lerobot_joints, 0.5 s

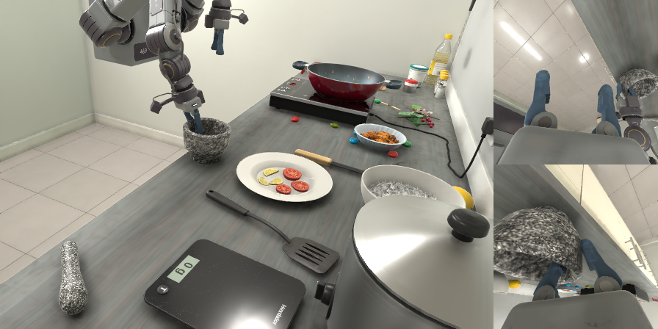R joints 137 -10 -30 121 -40 -5 115, 383 -256 69, 27 18 -95, -85 50 -15, 13. L joints 147 1 67 98 53 -53 53, 311 -11 241, -1 -5 -100, 62 -78 4, 72. Torso joints 595. Base. Camera 847 -1065 468, -31 82 -48, 91 39 10
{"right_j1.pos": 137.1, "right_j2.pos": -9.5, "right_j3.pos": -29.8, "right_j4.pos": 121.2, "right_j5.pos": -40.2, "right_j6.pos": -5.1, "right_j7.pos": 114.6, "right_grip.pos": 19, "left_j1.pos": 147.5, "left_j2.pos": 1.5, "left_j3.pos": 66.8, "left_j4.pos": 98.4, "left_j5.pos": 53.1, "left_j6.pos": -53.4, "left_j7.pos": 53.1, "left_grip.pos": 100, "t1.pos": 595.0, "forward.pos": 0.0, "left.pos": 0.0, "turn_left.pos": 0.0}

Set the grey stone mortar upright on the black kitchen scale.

{"right_j1.pos": 147.1, "right_j2.pos": -9.5, "right_j3.pos": -30.6, "right_j4.pos": 121.1, "right_j5.pos": -38.7, "right_j6.pos": -12.3, "right_j7.pos": 114.4, "right_grip.pos": 0, "left_j1.pos": 147.4, "left_j2.pos": 1.4, "left_j3.pos": 66.7, "left_j4.pos": 98.2, "left_j5.pos": 53.1, "left_j6.pos": -53.4, "left_j7.pos": 53.0, "left_grip.pos": 100, "t1.pos": 595.3, "forward.pos": 0.0, "left.pos": 0.0, "turn_left.pos": 0.0}
